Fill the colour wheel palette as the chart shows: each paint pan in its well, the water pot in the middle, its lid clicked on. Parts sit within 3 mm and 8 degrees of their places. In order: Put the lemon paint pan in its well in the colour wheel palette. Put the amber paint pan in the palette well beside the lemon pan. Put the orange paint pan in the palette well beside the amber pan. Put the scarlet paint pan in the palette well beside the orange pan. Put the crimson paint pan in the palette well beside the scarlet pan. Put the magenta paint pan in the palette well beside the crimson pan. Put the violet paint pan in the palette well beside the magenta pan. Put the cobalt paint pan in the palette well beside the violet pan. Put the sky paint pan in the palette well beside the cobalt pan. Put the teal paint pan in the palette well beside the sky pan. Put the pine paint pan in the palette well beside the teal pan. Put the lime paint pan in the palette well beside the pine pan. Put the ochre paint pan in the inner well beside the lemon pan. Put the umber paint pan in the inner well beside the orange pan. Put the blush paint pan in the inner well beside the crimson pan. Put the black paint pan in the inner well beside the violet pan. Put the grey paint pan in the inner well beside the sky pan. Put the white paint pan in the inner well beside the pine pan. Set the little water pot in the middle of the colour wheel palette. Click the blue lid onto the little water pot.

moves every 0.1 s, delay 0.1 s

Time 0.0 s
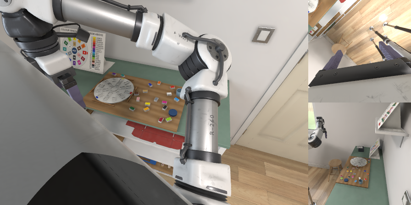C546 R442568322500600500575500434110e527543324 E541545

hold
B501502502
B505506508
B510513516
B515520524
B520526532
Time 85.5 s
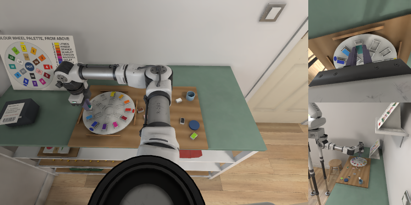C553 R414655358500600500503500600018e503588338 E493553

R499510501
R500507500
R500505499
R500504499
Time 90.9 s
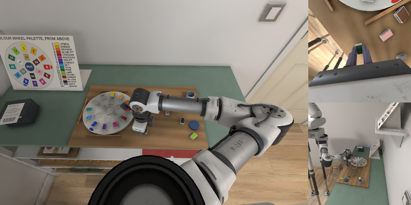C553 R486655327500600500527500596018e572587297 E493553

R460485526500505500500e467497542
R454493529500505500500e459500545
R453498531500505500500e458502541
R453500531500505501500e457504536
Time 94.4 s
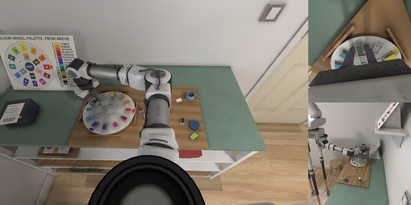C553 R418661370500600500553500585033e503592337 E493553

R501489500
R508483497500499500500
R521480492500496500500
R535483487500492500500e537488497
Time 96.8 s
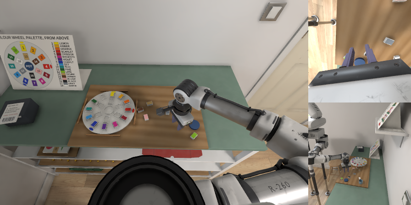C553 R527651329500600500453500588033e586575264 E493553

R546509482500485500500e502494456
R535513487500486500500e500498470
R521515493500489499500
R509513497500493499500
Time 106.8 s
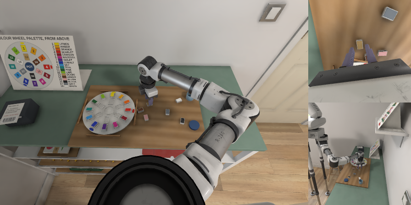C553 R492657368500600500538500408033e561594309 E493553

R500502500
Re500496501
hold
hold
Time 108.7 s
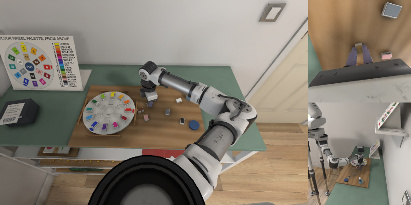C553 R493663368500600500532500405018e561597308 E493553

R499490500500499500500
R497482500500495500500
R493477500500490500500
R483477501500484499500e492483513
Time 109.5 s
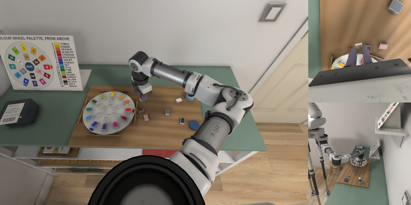C553 R482651369500600500556500417018e556590315 E493553

R462499502500479500500e473495521
R462500502500480501500e474494519
R463500502500479500500
R464500502500479500500
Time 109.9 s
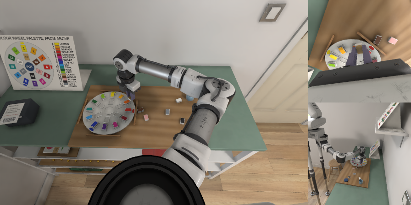C553 R467650370500600500578500437018e546589323 E493553

R463500502500479500500
R463502502501480501500
R463504502501480500500
R467507502500479500500e470500512
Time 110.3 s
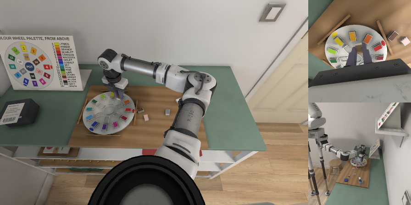C553 R452650371500600500593500463018e534589330 E493553

R472509502500480500500e475500509
R482511502501483501500e485501505
R491510501501486500500
R497506500500492500500
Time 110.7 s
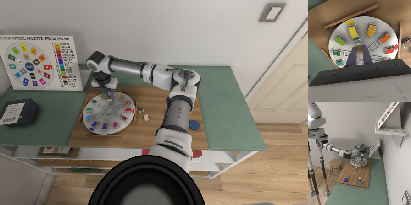C553 R441654371500600500599500490018e524589334 E493553

hold
R500501500
hold
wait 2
R500505499
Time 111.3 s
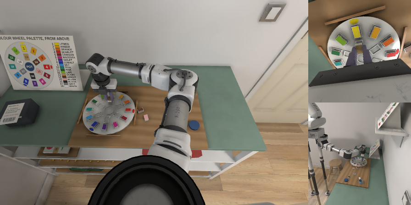C553 R440655371500600500600500497018e523590334 E493553

R499510499
R499512500
R500509500
R501507500
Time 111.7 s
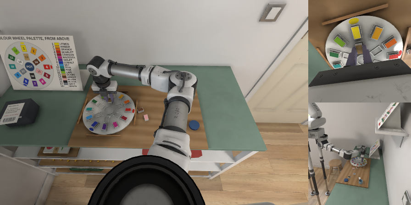C553 R440659371500600500600500497018e523591334 E493553

R501505500
hold
R500502500
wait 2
R500502500500500500515
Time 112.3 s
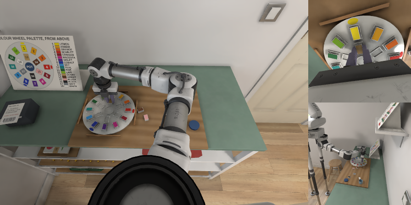C553 R440660371500600500600500497018e523593334 E493553

hold
hold
hold
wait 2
R500497500
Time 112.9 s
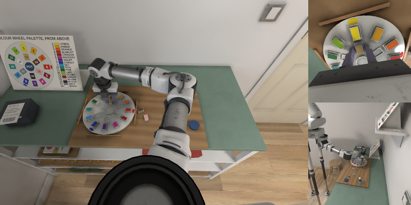C553 R440661371500600500600500497033e523593333 E493553

R500492500
R503487500500504500500
R508482498500510500500
R516482495500516500497e517490496
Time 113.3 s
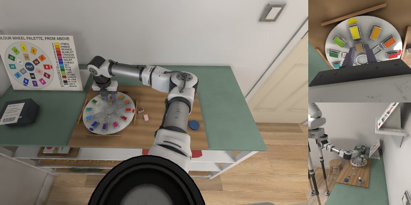C553 R441657371500600500600500493033e523592333 E493553

R524486492500520500500
R530491491500521500500
R533495490499521500500
R534498490499521500500
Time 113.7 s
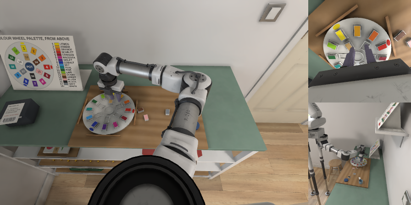C553 R451652368500600501594500466030e532589331 E493553

R534499490500521500500e529502484
R533500490500520500500e529500483
R533500490500520500500e528500482
R533502490499521500500e528503480
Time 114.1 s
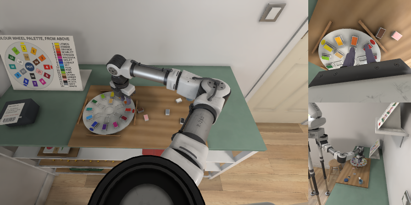C553 R464652364500600500580500441030e545590324 E493553

R533503490499521500500e525504480
R531507491499521500500
R527510492500520500500
R519513494500520500500
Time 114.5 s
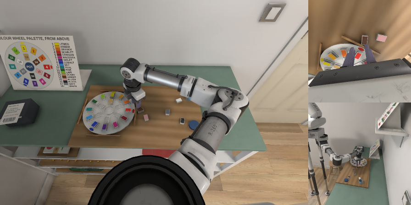C553 R477654360500600500559500419030e555592315 E493553

R511512497500519500500
R504509499500514500500
R501504500500507499500
hold
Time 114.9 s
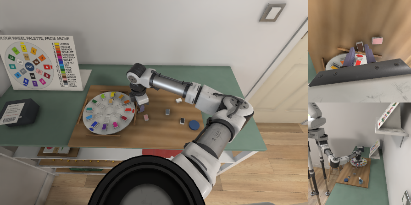C553 R482658359500600500539501408030e559596311 E493553

hold
hold
R501506500e501500499
R501511500e500502499
R500512500e500504499
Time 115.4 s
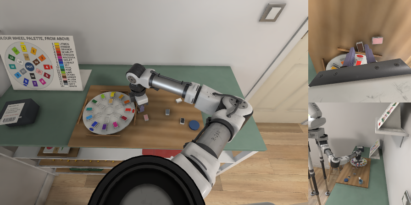C553 R482659359500600500539500408030e559596311 E493553

R499509500e500505499
R500506500e500503499
hold
hold
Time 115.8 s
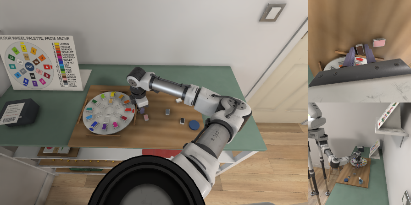C553 R482662359500600500539500408030e559598311 E493553

R500500500500500500470
hold
hold
hold
hold
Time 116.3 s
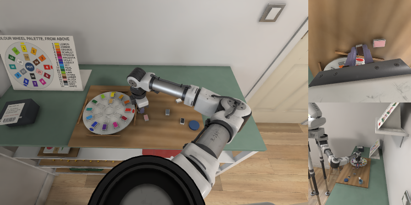C553 R482663359500600500539500408019e559598311 E493553

hold
R500499500
R500494500
R499487500
R496478501
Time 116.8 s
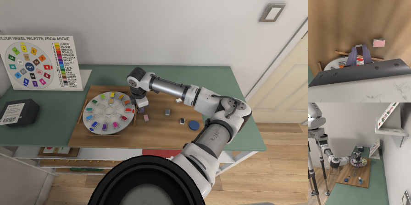C553 R482662359500600500539500408018e559598311 E493553

R490473502500499500500
R477476504500498500500e486487517
R464483507500497500500e474490525
R456492509499496500500e467494528
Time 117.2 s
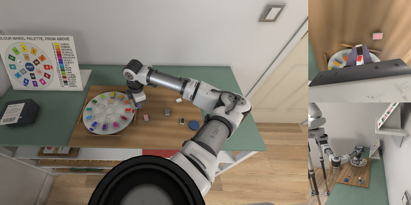C553 R477652360500600500540500408018e556594314 E493553

R454499510500496501500
R458505509500497501500
R465509507500497500500
R477512505
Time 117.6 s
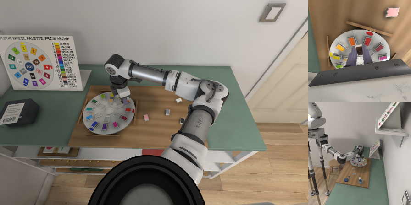C553 R460651363500600500545500411018e542593325 E493553

R487513503501498500500
R495508501
hold
hold
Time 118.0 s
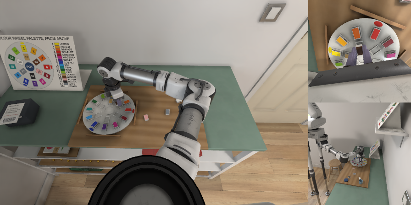C553 R453655365500600500547500412018e536595328 E493553

hold
R500505500
R500510499e499502500
R500512499e501502499
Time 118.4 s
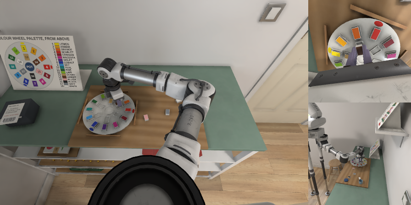C553 R453657365500600500547500412018e536596328 E493553

R500509500
R500507501
R499506502
hold
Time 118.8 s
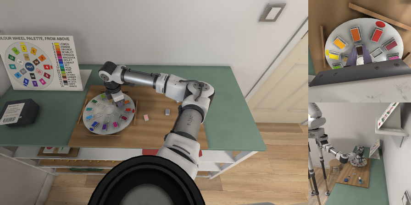C553 R453660365500600500547500412018e536597327 E493553

hold
hold
R499501501500500501515
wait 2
R500501500500500500500
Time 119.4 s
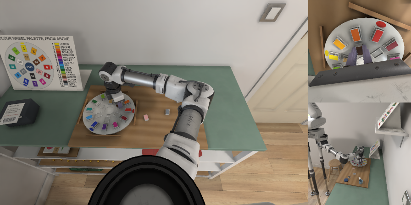C553 R453661365500600500547500412025e536597327 E493553

hold
hold
R500498500
R500494500
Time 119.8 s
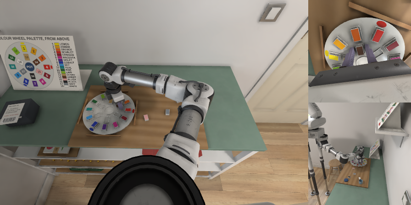C553 R453661365500600500547500412033e536597327 E493553

R502489499500496500500
R504484498500488500500
R510484495500482500500
R517486492500479500500e516488494
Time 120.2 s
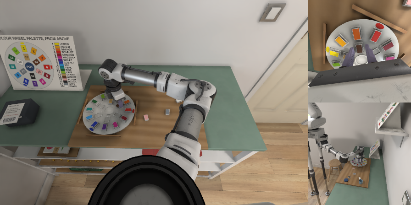C553 R454656364500600500556500417033e537595327 E493553

R523490489500479500500e522489490
R525493487500479500500
R526496487500479500500
R526498487500479499500
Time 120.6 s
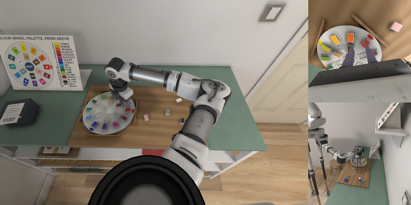C553 R463652360499600500578501437033e545591323 E493553

R526500487500479499500
R525500487500480500500e522494483
R526500488500480500500
R526501487500479500500
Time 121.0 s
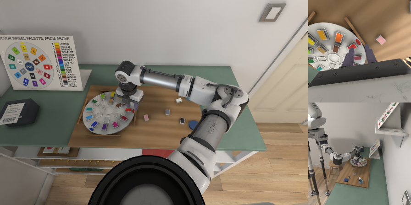C553 R473652355500600501593501462033e555590316 E493553

R526503487500479499500
R525505488500479499500
R523508489499480500500
R519511490499479500500e513497485
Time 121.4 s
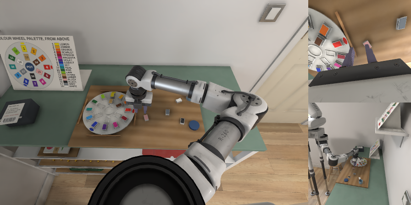C553 R484653350500600501600500491033e564589308 E493553

R514512493500479500500
R508511496500479500500
R503507499500484500500
R501504500
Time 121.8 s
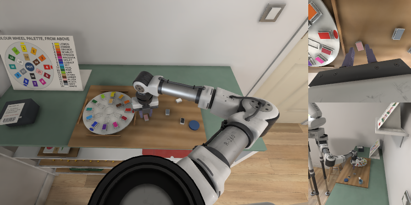C553 R489658347499600500598501520033e568588303 E493553

R500501500
R500500500500500500500
hold
hold
R499505500500499500500
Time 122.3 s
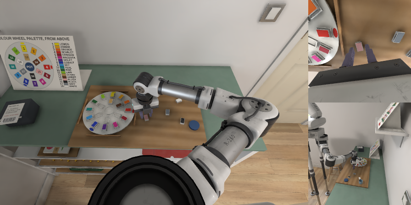C553 R489658347500600500597500524033e568588303 E493553

R499509500
R499511500500499500500
R500509500
hold
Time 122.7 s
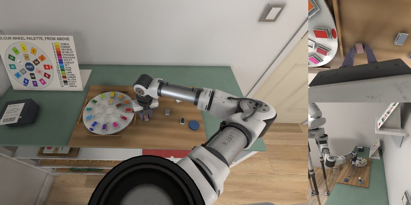C553 R489662347500600500597500526033e568590303 E493553

hold
hold
R500500500500500500467
hold
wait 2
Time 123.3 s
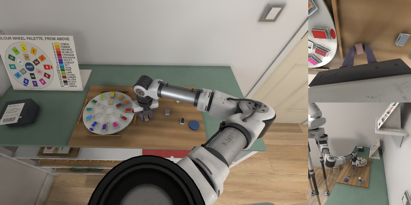C553 R489662347500600500597500526025e568590303 E493553

hold
hold
R500497500
R500492500
R497484500500497500500
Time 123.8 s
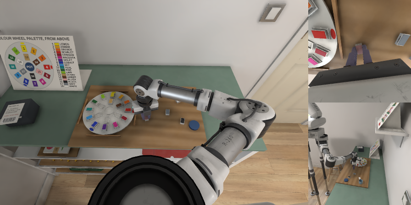C553 R489662347500600500597500526018e568590303 E493553

R492476501500493500500e496484508
R482475501500488500500
R471479503500483499500
R461486504500480500500
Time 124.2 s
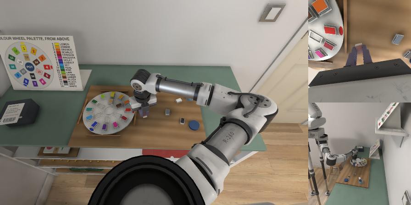C553 R485654347500600500594500534018e566585306 E493553

R457492504500479500500
R457498504500480500500e468499529
R456501504500480500500e466499528
R459504504500479500500e466499525
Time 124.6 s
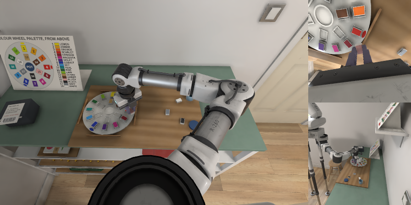C553 R469650349500600500581500559018e554584318 E493553

R463508503500479500500
R472511503501481501500
R483513502501485501500
R492510501500490500500
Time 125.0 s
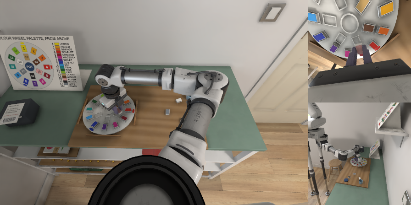C553 R454653350500600500560500580018e541585327 E493553

R497505500
R500501500500499500500
hold
hold
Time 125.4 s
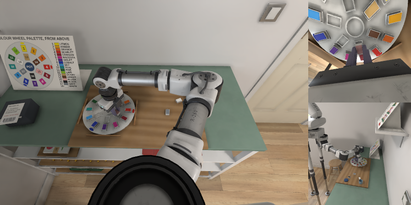C553 R452655350500600500553500585018e539586328 E493553

hold
R499505499
R499510498
R499512498
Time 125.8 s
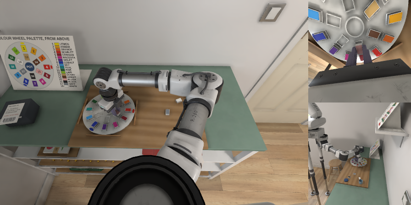C553 R452657350500600500553500585018e539586328 E493553

R500510500
R500507501
R500505501
hold
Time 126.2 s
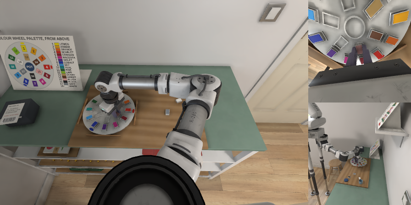C553 R452660350500600500553500585018e539589327 E493553

hold
R500502501500500500515
hold
hold
hold
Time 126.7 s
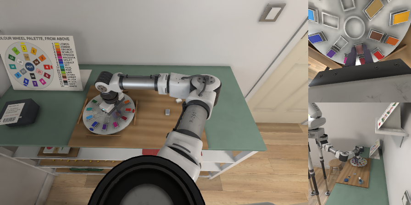C553 R452661350500600500553500585029e539589327 E493553

R500499500
R500495499
R501490499500499500500e503491500
R506484499500493500500
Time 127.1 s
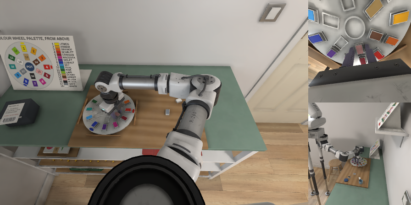C553 R452660350500600500553500585033e539589327 E493553

R513481499500486500500
R523484498500481500500
R531489497500479500500
R536494497500479500500
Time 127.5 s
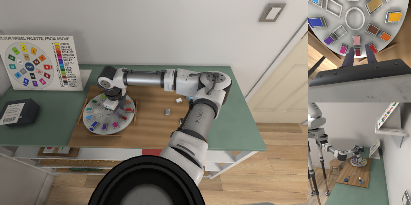C553 R458653350500600500535500594033e544584325 E493553

R536497497500479500500e530489479
R536499496500480500500
R536499496500479499500
R536500496500479499500
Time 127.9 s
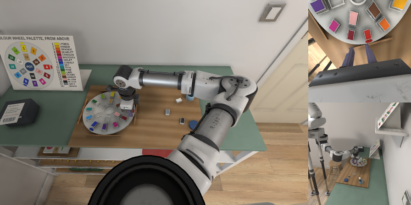C553 R473652348499600500506500600033e556580317 E493553

R537500497500479500500
R537500497500479500500
R536500497500479500500e523490473
R536500497500479499500
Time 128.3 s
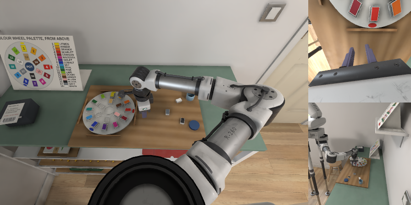C553 R488652347500600500476500597033e566579306 E493553

R536500496500480499500
R536500496500480500500
R536500496500479500500
R537500497500479500500
